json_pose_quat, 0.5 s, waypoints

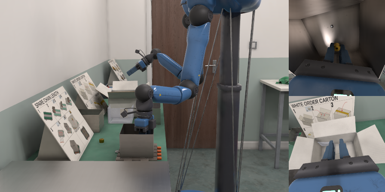R 485 -287 266, 82 9 -57, 11 -99 0, 19. L 347 540 61, 0 0 -100, -39 -92 0, 20. Base. Camera 292 1748 512, 4 -98 -19, -100 -4 -1
{"right": {"position": [0.485, -0.287, 0.266], "rotation": [0.025, -0.884, -0.051, -0.464], "gripper": 0.019}, "left": {"position": [0.347, 0.540, 0.061], "rotation": [0.001, 0.981, -0.196, -0.001], "gripper": 0.020}, "base": [0.000, 0.000, 0.000]}

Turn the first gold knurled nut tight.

{"right": {"rotation": [0.024, -0.884, -0.052, -0.463]}, "left": {"position": [0.348, 0.540, 0.061], "rotation": [0.000, 0.734, -0.680, -0.001], "gripper": 0.000}}
